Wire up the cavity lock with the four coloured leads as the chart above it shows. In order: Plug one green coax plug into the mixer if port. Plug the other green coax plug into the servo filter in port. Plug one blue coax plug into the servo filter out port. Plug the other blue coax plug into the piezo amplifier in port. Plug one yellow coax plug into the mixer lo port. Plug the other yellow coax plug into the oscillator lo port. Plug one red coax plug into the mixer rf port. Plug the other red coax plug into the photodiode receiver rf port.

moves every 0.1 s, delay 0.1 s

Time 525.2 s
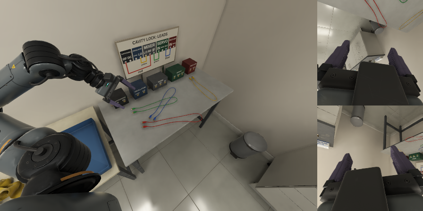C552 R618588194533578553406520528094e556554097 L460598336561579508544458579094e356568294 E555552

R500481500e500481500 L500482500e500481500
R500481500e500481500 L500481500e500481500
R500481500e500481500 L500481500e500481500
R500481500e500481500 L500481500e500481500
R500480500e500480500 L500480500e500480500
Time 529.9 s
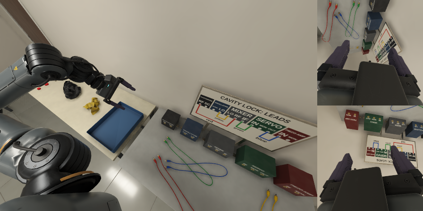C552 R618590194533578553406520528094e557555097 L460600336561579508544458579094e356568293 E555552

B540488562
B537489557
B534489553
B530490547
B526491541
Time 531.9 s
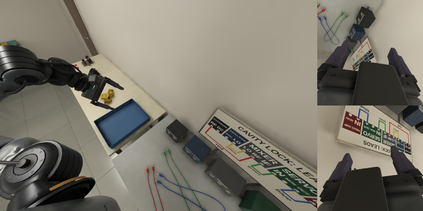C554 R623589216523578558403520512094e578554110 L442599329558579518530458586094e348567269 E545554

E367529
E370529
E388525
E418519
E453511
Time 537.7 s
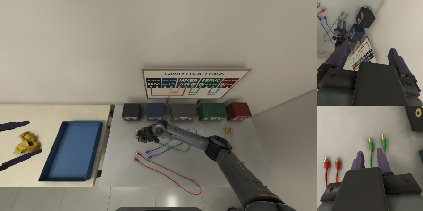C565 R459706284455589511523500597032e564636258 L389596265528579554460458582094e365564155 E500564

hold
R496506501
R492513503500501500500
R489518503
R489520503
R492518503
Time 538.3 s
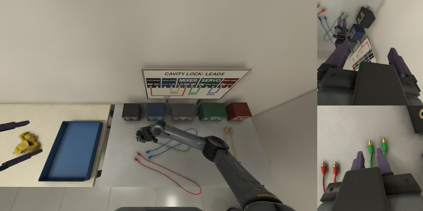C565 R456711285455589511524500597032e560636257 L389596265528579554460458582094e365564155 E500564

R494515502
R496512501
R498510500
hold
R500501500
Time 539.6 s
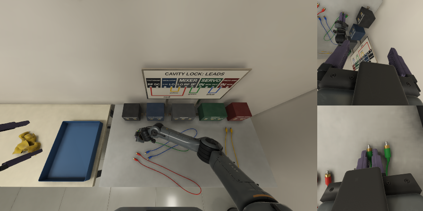C565 R453719286455589511524500597013e555637256 L389596265528579554460458582094e365564155 E500564

hold
hold
R501494501500501500500
R503484501500502500500
R512474502500505500500e518498504
R524467504500512500500e530499501
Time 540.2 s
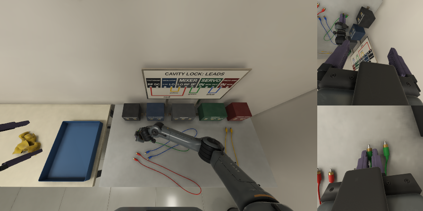C565 R454714286455589512526500597012e557637256 L389596265528579554460458582094e365564155 E500564

R536471505499516500500
R545483505499518500500
R551492506500519500500
R553497506500518500500
R553499506500518500500
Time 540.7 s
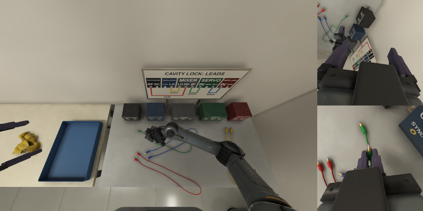C565 R477703289461589525555501583012e577638252 L389596265528579554460458582094e364564155 E500564

R553499506500519500500e540494482
R554499506500519500500e538491483
R553499506500518500500e536490481
R553499506500518500500e533489480
R553498506500518499500e531488480
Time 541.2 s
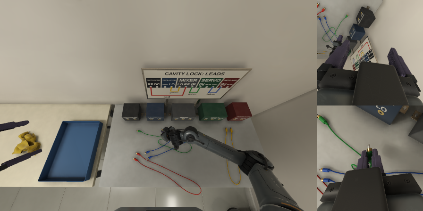C565 R507702293472589537581501559012e599634241 L389596265528579554460458582094e364564155 E500564

R554498506500518499500e529486481
R554498506500519500500e528484482
R554499505500519500500e526483483
R553498505500518500500
R552500507500518500500
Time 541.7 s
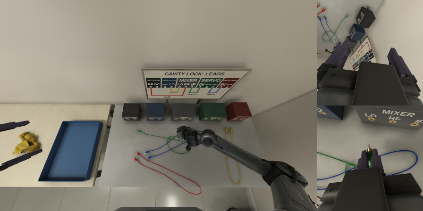C565 R538702296487589544596501527012e616626230 L389596265528579554460458582094e365564155 E500564

R552504510500518500500
R542510514500516500500
R527516518500511499500
R512518518500505499500
R504515515
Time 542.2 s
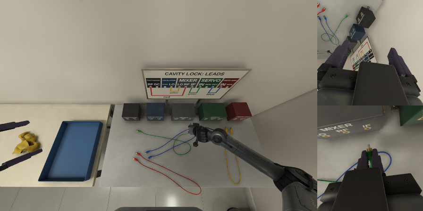C565 R559707303500589546600500500012e622621225 L389596265528579554460458582094e365564155 E500564

R502510509
hold
hold
hold
hold
R500500503
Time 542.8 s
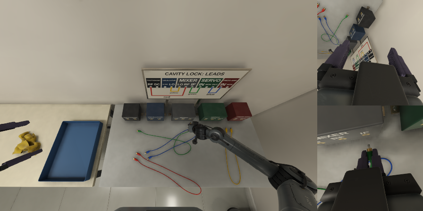C565 R560710306500589546600500499012e619624227 L389596265528579554460458582094e364564155 E500564

R499500506
R499499508
R499499508
R500499508501500500500e499499506
R500499507
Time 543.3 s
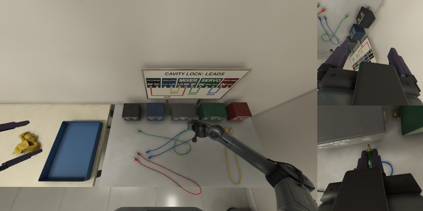C565 R560710310500589546600500499012e618624228 L389596265528579554460458582094e364564155 E500564

R500499506
R499499505
R500499506
R501498508501500501500
R501497511502501501500
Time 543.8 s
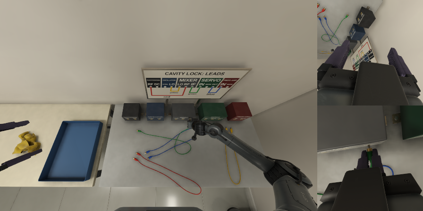C565 R559710313500589546600500500012e617624231 L389596264528579554460458582094e364564155 E500564

R501496513503501500500
R502495516
R502495519503501500500
R502494519504502500500
R502493519
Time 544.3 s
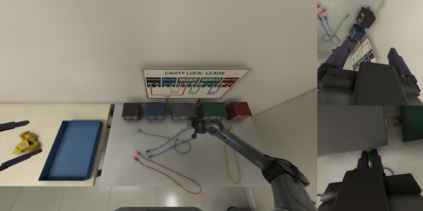C565 R559710315500589546600500500012e616625232 L389596264528579554460458582094e364564156 E500564

R503493520
R503493520505501501500
hold
hold
R502494516504501500500
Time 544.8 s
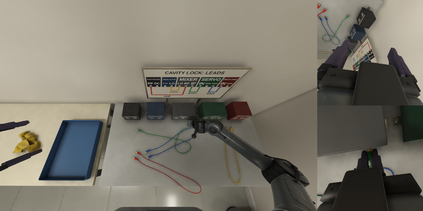C565 R559709315500589546600501499012e616625233 L389596264528579554460458582094e365564156 E500564

R502495513
R501497509503500500500
R501498505502500500500
R501499501501500500500
R500500498500500500500
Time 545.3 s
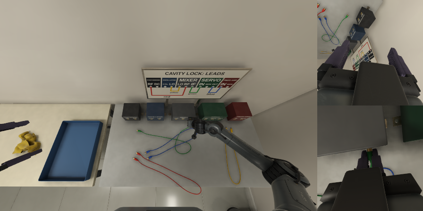C565 R559710314500589546600501499012e616625231 L389596264528579554460458582094e364564155 E500564

hold
R500501498
hold
hold
R500501497499499499519
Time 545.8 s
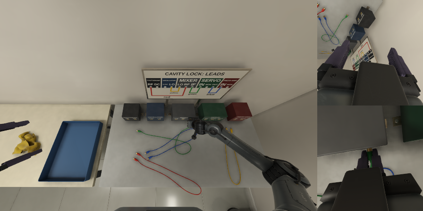C564 R559710314500589546600501499012e616625231 L389596265528579554460458582094e364564155 E500564

hold
R500501497500500500500
hold
hold
hold
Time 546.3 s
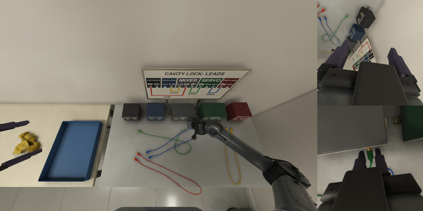C565 R559710314500589546600500500031e616625231 L389596265528579554460458582094e364564155 E500564

hold
hold
R500494498
R499484493500499500500
R489478489500495500500
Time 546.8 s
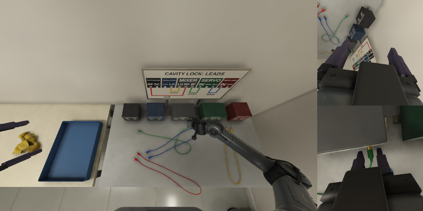C565 R559708313500589546600500500031e617625231 L389596265528579554460458582094e364564155 E500564

R474477486500489500500e503495504
R459482487500484500500e496500510
R453491491500482500500
R449498494500481500500
R449500494500481500500
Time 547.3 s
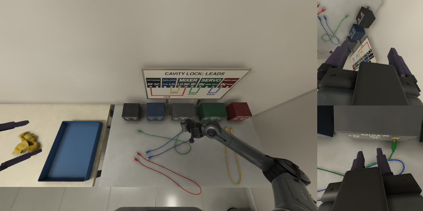C565 R540699307488588545597500526031e616624233 L389596265528579554460458582094e364564155 E500564

R449501494500481500500
R449501494500481500500
R449501494500481500500e474508520
R450501494500481500500e473506521
R450501494500481500500e471506519
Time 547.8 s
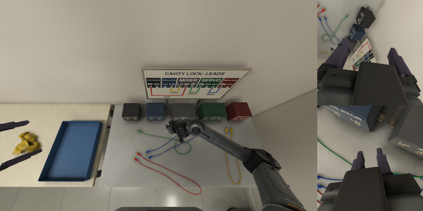C565 R512699303473588538581500559031e603631242 L389596265528579554460458582094e364564155 E500564

R449501493500481501500e469506519
R450500493500481501500
R451500493500482500500
R450501493500482500500
R450502493500481500500
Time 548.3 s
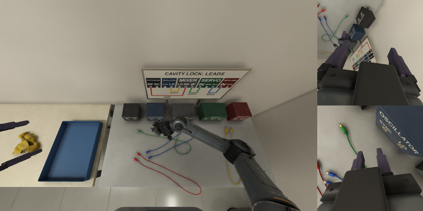C565 R484700300461588526554500584031e585634253 L389596265528579554460458582094e364564155 E500564

R453507492500481500500
R456513493500482500500
R465517494500486500500
R477518496500492501500
R489514498500496501500
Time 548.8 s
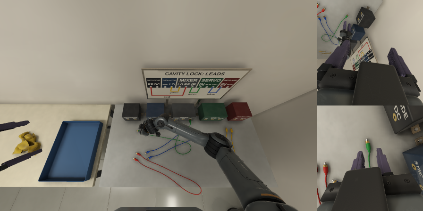C565 R461706296455588513526500597031e564633260 L389596265528579554460458582094e365564155 E500564

R496506499e495498503
hold
hold
R501501499
R499505499
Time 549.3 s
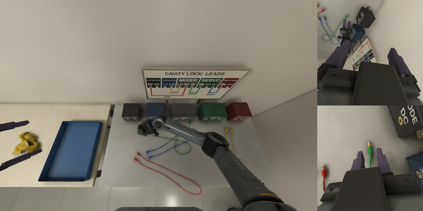C565 R459709296454588512524500597031e560633261 L389596265528579554460458582094e364564155 E500564

R496512500499500499500
R494516500
R495517501
R497516500500501500500
R497513501
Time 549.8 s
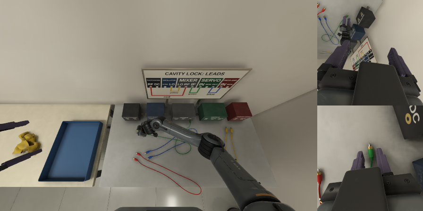C565 R457716296455588511524500597031e556634260 L389596265528579554460458582094e364564155 E500564

R498508500
R499503500
hold
hold
R500501500500500500468
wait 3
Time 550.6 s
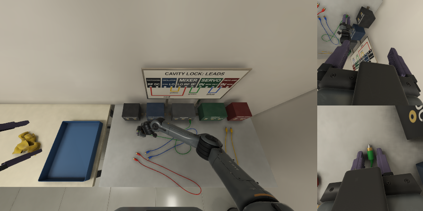C565 R456719296455588511524500597031e554635259 L389596265528579554460458582094e364564155 E500564

hold
hold
hold
hold
R501499499
R503490500
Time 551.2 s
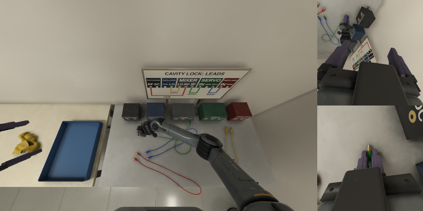C565 R456719296455588511524500597012e554635259 L389596265528579554460458582094e364564155 E500564

R507478501500502500500
R518469502500507500500
R531467502500512500500
R543477502500514500500
R551488502500515500500e546500488
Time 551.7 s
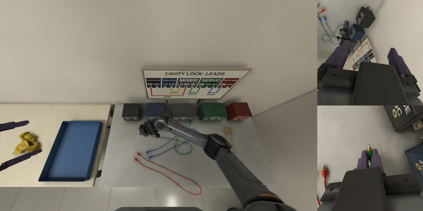C565 R464707296456588516534500594012e566635258 L389596265528579554460458582094e364564155 E500564

R555495502500515500500e547498485
R556498502500515500500e545497481
R555499501500515500500e543495479
R555499502500515499500e541493479
R555499502500515499500e539491479
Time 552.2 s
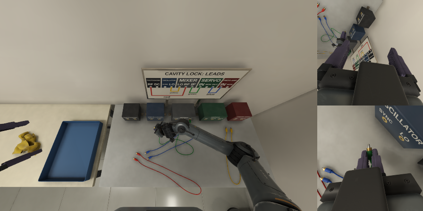C565 R494703297462588528560500580012e591634249 L389596265528579554460458582094e364564155 E500564

R555498502500515500500e538488478
R555499501500515500500e536485477
R555499502500515500500e534483477
R555498502500515500500e532482478
R555498501500515500500e530481479
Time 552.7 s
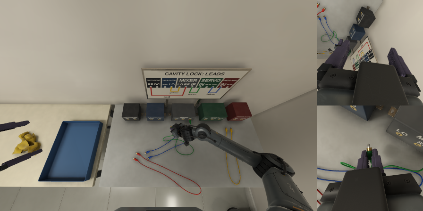C565 R525702298472589537580500560012e612626237 L389596265528579554460458582094e365564155 E500564

R555499500500515500500e527479479
R556498501500515500500e525477480
R556498501500515500500e522476482
R556499501500515499500
R555499501500515499500
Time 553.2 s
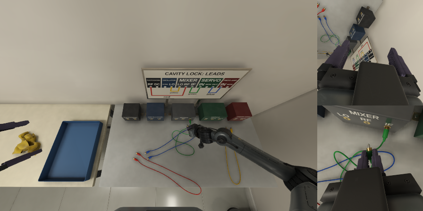C565 R556701299484589543594500534012e627614225 L389596265528579554460458582094e364564155 E500564

R555499502500515500500
R555502504500515500500
R552505507500515500500
R537513512500511500500
R521518518500506499500
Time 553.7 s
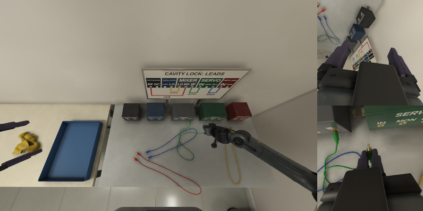C565 R586702300497589546600500505012e634603218 L389596265528579554460458582094e364564155 E500564

R508517517500503499500
R502513512
R500508506
hold
hold
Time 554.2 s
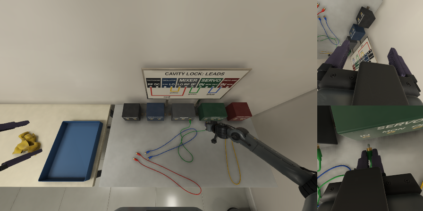C565 R592710308501589546600500499012e631610221 L389596265528579554460458582094e364564155 E500564

hold
hold
R500500503501500501500
R500500506
R500500506
R499499506
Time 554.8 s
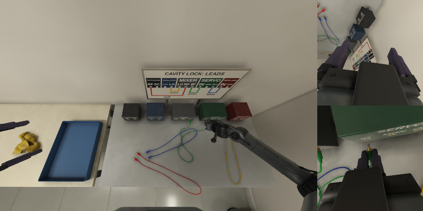C565 R592710309500588547600500499012e630610221 L389596265528579554460458582094e364564155 E500564

R499499506
R500500506
R500499506501500500500
R500498508502500500500
R501496511e499499505
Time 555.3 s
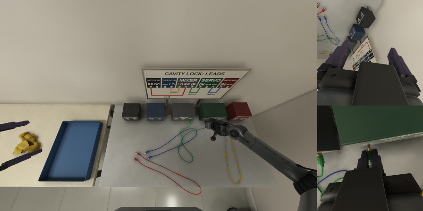C565 R592710312500588547600500500012e629611223 L389596264528579554460458582094e364564155 E500564

R501495513502501500500e499499506
R501494516503501500500
R501494518504501501500
R501493520505501501500
R502492519
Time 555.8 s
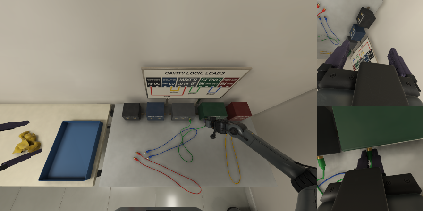C565 R591710314499589546600501500012e629611225 L389596264528579554460458582094e364564156 E500564

R502492520505501500500
R502492519
R502493516
R501494512504501500500
R501496508502500500500
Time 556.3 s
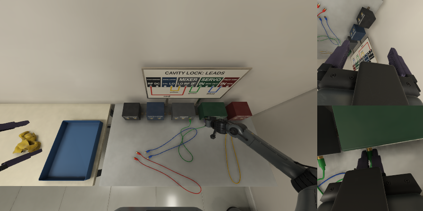C565 R591710314500588547600501499012e629611225 L389596264528579554460458582094e364564156 E500564

R501497504
R500499500501500500500
R500500497500500499500
R500501496499499499500
R500501496499499500500
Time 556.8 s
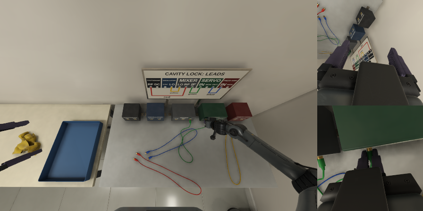C564 R592710314500588547600500499012e629611224 L389596265528579554460458582094e364564155 E500564

hold
hold
R500500499500500500500
hold
hold
hold
